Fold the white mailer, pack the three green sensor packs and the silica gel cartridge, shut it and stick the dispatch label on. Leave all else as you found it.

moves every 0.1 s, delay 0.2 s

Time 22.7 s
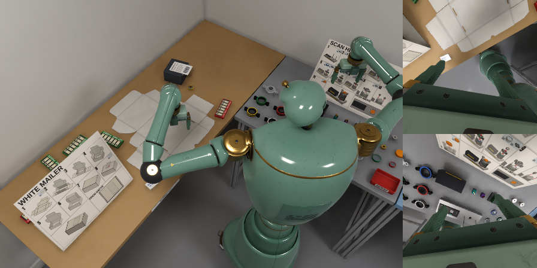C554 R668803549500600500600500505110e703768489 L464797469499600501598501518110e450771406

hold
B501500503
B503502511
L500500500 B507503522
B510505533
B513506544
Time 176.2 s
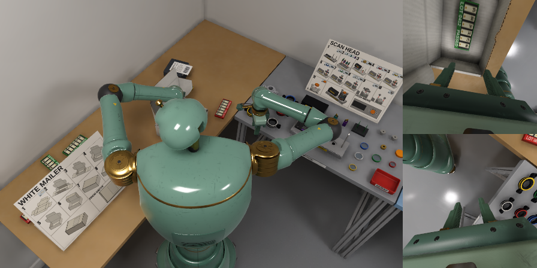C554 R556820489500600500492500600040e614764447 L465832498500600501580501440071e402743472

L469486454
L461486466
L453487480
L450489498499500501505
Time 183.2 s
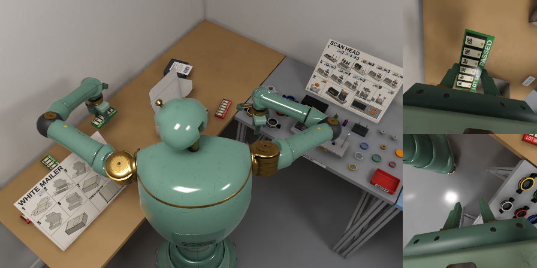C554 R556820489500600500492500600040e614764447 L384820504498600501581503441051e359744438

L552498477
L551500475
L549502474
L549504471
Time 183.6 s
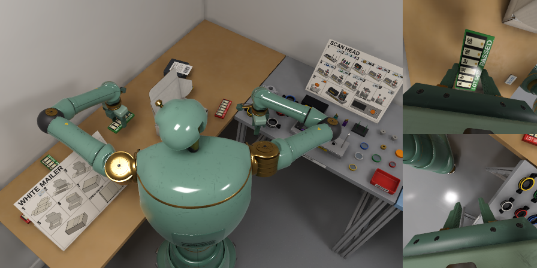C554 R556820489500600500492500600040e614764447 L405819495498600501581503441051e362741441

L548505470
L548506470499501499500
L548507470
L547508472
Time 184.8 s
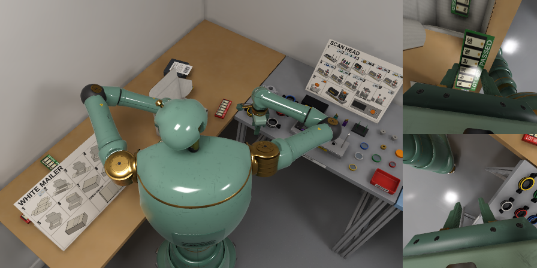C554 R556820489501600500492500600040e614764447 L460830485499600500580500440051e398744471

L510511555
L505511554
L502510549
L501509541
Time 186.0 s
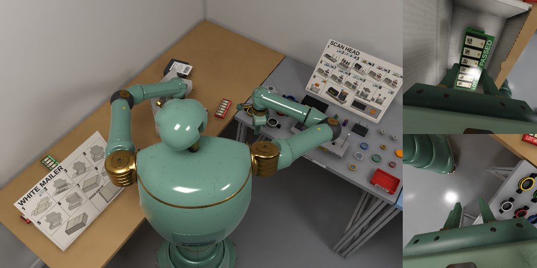C554 R556820489500600500492500600040e614764447 L468838521500600501580501440051e415758476

L500538499
L500536500e510521498
L500529499
L500520499501500500515
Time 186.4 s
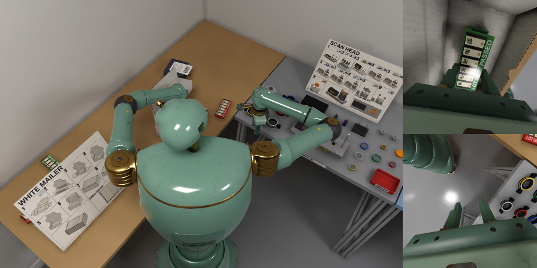C554 R556820489500600500492500600040e614764447 L468852521500600500580500440051e419767476

L500510499
hold
hold
hold
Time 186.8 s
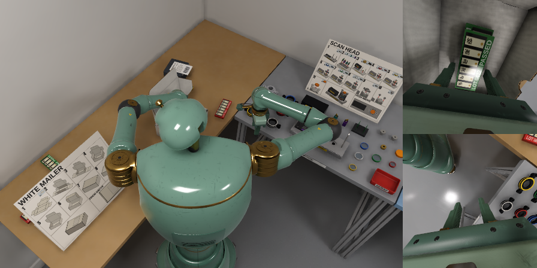C554 R556820489500600500492500600040e614764447 L469857521500600501580501440066e420770475

hold
L500481500
L500463499
L499450497
L499450490
L499461473e480463498
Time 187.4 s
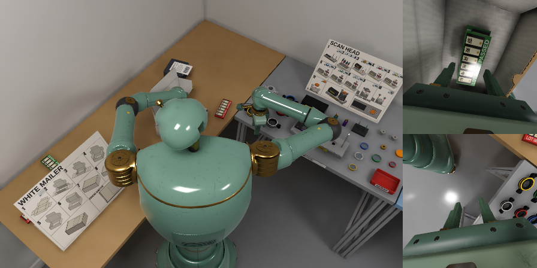C554 R556820489500600500492500600040e614764447 L468848521500600501580501440066e416762476

L497476455e476467495
L495484445e472474492
L492486444499500500505e474479491
L486487447
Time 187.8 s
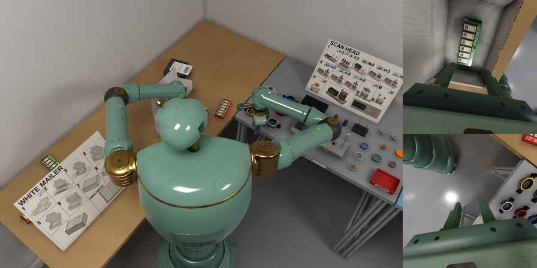C554 R556820489500600500492500600040e614764447 L467834508500600502580502440066e406749474

L479487448
L472486452
L466486457
L458487470499499500500
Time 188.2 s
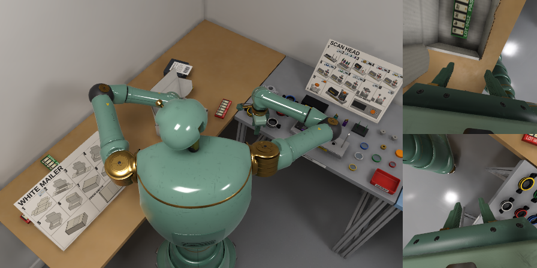C554 R556820489500600500492500600040e614764447 L459829486500600502580501440071e393741469

L451488486499498500500
L448490504499498500500
L449492518499497501500
L450493526499497501500
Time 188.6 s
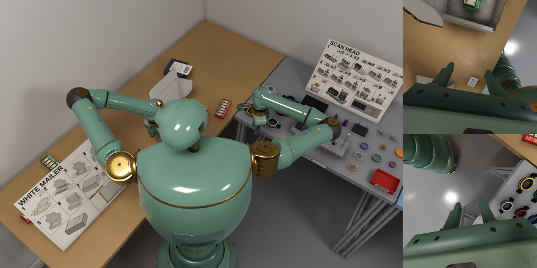C554 R556820489500600500492500600040e614764447 L441824477500600502581501442071e375738456

L451494528499497501500
L450496528500496501500
L449497527500494501500
L449500524500491501500
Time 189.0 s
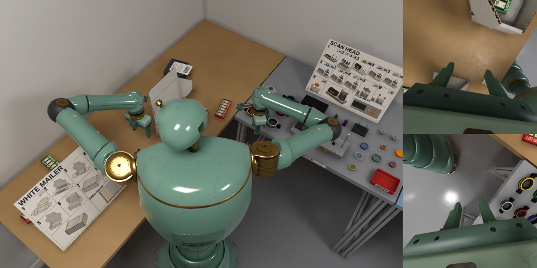C554 R556820489500600500492500600040e614764447 L421821488500600501584500445071e365740446

L448503522500488501500
L447506519500486501500
L446508517500484501500
L445510516501482501500
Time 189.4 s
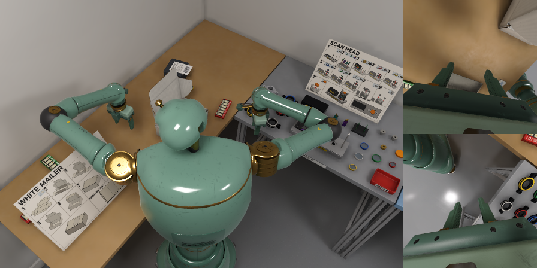C554 R556820489500600500492500600040e614764447 L400821499499600500591501457071e361743441

L446511514501481501500
L447511511500481501500
L448511506500481501500
L451512498501481501500
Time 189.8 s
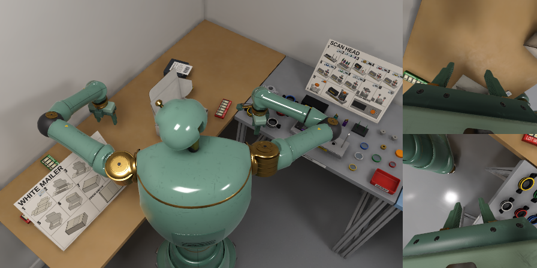C554 R556820489500600500492500600040e614764447 L378825506499600500598501482071e359748439

L455512490501481501500
L458512481500481501500
L461512475500481500500
L463513470501481500500
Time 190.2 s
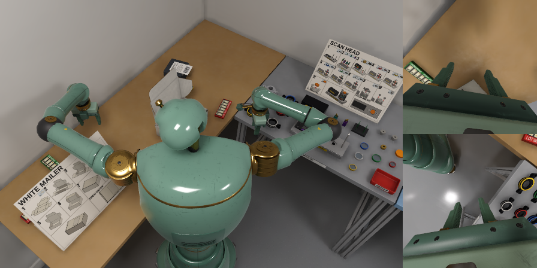C554 R556820489500600500492500600040e614764447 L359830505499600500600501509071e356751434

L463512467501481501500
L464512466500481501500
L464513466500481500500
L465513467500481500500
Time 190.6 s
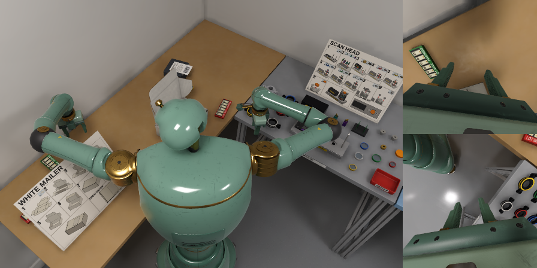C554 R556820489500600500492500600040e614764447 L343836493499600500593501536071e352754423

L465512467500481500500
L465512466500481501500
L466512467500482501500
L470511471500484500500
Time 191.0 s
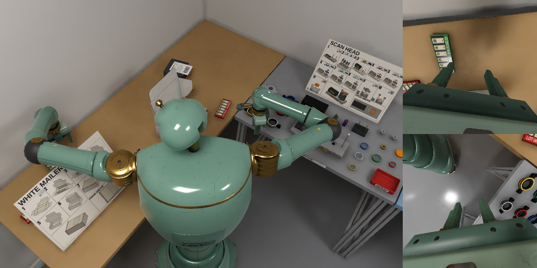C554 R556820489500600500492500600040e614764447 L328841479499600500580500560071e349757414

L476508477500487500500
L486505487
hold
L500501500500500500500
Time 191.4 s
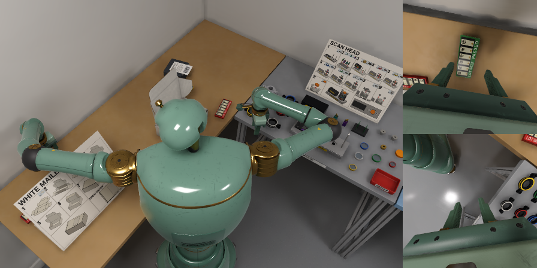C554 R556820489500600500492500600040e614764447 L316846469499600500566500576071e349758411

hold
hold
hold
hold
